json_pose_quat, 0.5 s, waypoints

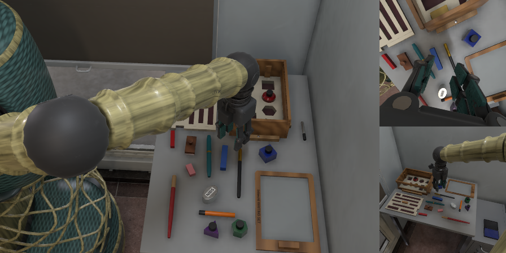R 684 -95 122, 1 1 -100, 72 -70 0, 44. Camera 592 -820 1074, -2 62 -78, 100 1 -1
{"arm": {"position": [0.684, -0.095, 0.122], "rotation": [0.002, -0.921, -0.390, -0.005], "gripper": 0.044}}

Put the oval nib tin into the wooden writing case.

{"arm": {"position": [0.631, -0.194, 0.102], "rotation": [0.000, -0.915, -0.404, 0.002]}}
